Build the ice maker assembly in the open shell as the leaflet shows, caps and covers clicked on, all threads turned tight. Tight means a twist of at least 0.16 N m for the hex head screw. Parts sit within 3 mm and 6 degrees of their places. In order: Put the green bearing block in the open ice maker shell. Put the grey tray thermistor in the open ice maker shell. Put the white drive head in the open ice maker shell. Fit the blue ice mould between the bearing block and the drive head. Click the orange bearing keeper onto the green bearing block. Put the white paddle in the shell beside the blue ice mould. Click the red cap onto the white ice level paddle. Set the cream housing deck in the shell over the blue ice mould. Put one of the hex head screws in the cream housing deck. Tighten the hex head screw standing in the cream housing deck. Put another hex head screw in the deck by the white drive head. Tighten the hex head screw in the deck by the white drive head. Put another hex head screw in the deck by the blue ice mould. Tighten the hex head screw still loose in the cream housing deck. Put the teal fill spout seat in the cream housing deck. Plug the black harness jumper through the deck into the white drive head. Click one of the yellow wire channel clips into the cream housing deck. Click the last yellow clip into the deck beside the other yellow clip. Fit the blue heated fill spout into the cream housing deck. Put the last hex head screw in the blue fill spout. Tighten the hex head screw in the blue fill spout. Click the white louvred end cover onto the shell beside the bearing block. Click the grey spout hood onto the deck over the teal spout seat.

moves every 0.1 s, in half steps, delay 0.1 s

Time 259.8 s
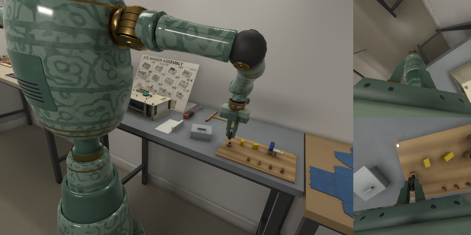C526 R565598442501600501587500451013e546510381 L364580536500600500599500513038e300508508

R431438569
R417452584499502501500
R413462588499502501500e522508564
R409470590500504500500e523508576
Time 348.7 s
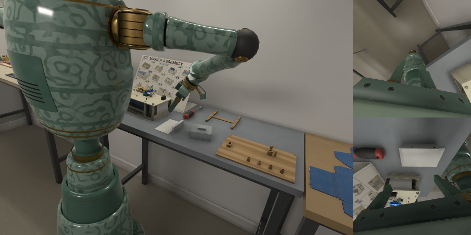C526 R508593482452583528462509408110e552513405 L364580536500600500599500513038e300509508

R533552465495518520500
R520550475496512513500
R509538487499506507500
R503526494
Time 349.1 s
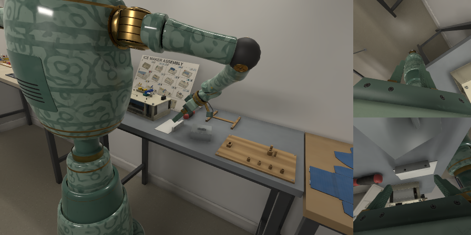C526 R514604475445577532450500413110e551518401 L364580536500600500599500513038e300509508

R501514499
hold
hold
hold
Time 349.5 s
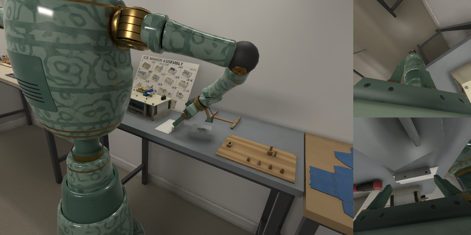C526 R514606475444576533450500413110e551519401 L364580536500600500599500513038e300509508

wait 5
R497508497500502500500
R494518495
R494532495
R499538499e499514521
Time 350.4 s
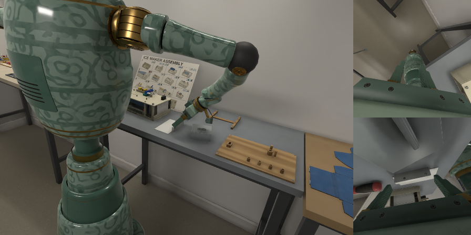C526 R514609474445576533449500414110e551520402 L364580536500600500599500513038e300509508

R500534500499500501500
R500522500
R499512499
hold
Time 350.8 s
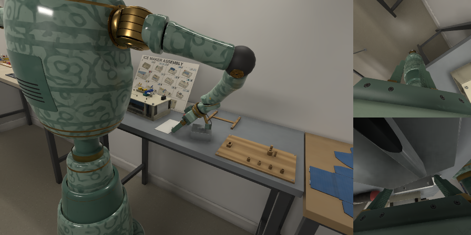C526 R514615474444576532449499414110e550523405 L364580537500600500599500513038e300509508

hold
R500498500500500500460
R500500500500500500460
R500500500500500500490
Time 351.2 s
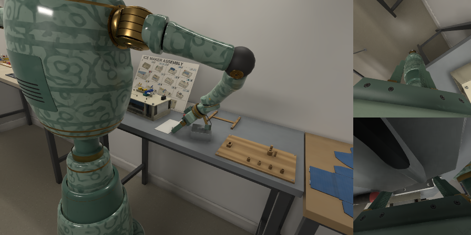C526 R514615474444576532449500414101e550523406 L364580537500600500599500513038e300509508

R500500500501500499490
R500500500501500499490
hold
R500500500500500500500
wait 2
R500486500
R499468501501500499500
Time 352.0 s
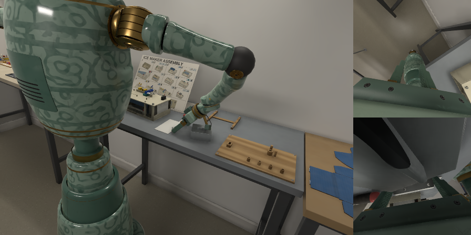C526 R514615474444576532449500414101e550522405 L364580536500600500599500513038e300509508

R494442503504496498500
R489420509508488497500
R474404522518478492500
R460394534528466488500
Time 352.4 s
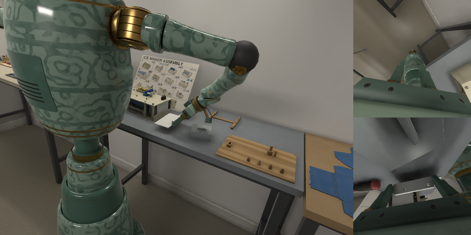C526 R512602476444576533454505411101e551516400 L364580536500600500599500513038e300509508

R447396546536454484500
R436404555543446480500
R425416564550440475500e508480551
R419422567556434472500
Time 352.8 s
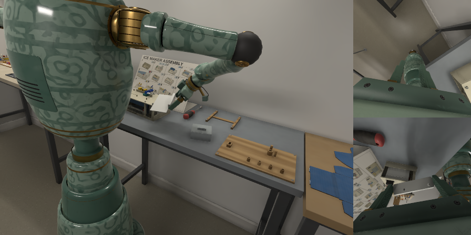C526 R498580487443575535495539408101e552511406 L364580536500600500599500513038e300509508

R415432571560430471500
R411438573563430471500
R408446576564428469500
R407452577565426468500
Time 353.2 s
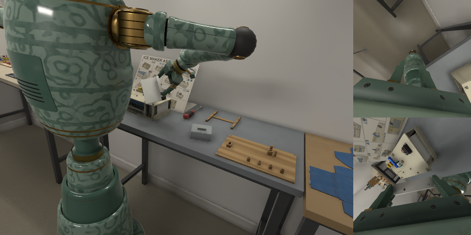C526 R482568500442572537542566437101e551510424 L364580536500600500599500513038e300509508

R405458579568426465500
R405464579568428465500
R405470579569428463500e455504605
R407476577569430463500e446504603
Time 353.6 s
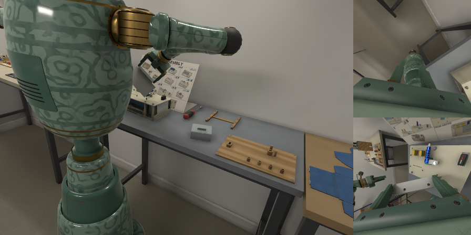C526 R463560517440569539576565504101e544511447 L364580537500600500599500513038e300508508

R407480577569430461500
R408488579569432461500
R415500574567436463500
R425520564557446468500
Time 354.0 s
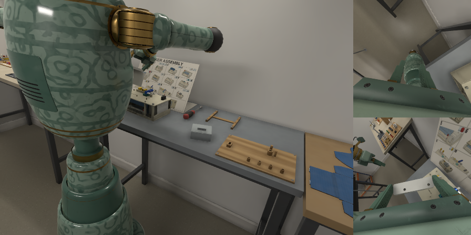C526 R443556533438566542571524566101e530514466 L364580537500600500599500513038e300509508

R453556539537466480500
R482588516
R500598503504498498500
R504590498
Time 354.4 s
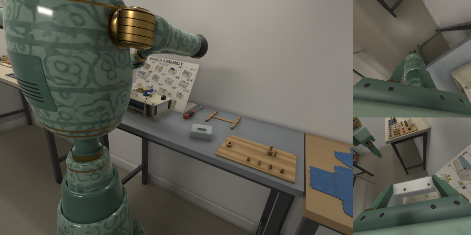C526 R434569540437564544556499583101e523525470 L364580537500600500599500513038e300509508

R503576497
R501562499
R501546499
R501530499
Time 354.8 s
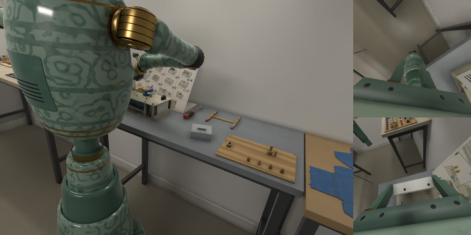C526 R435584540437564544557499582101e521533468 L364580537500600500599500513038e300509508

R501514499
hold
hold
hold
hold
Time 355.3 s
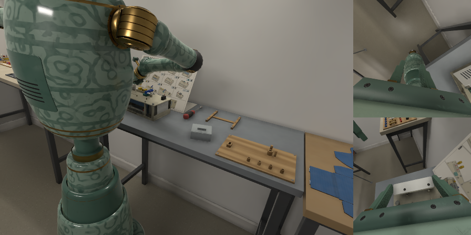C526 R435586540437564544557499582101e520534468 L364580537500600500599500513038e300509508

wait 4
R504504496499500501500
R507510493
R507516493500502503500
R505518494
R504516496
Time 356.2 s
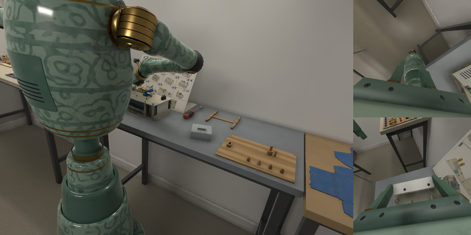C526 R436589539437564544557500582101e521536466 L364580537500600500599500513038e300509508

R503512497
R501510499
hold
hold
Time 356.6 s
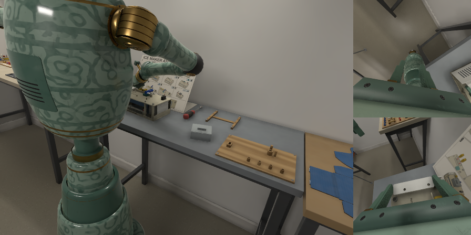C526 R437592539437564544558500582101e521537466 L364580537500600500599500513038e300509508

hold
R499504499
R499510499
R499518499
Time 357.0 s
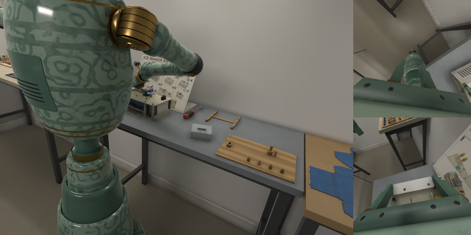C526 R437592539437563544558500582101e521538466 L364580537500600500599500513038e300509508

R500526497
R500534497
R499540499
hold
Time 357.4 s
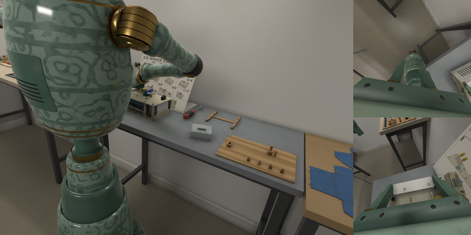C526 R437592539435561546558500582101e521539465 L364580536500600500599500513038e300509508

hold
R500502503499500499500
hold
hold
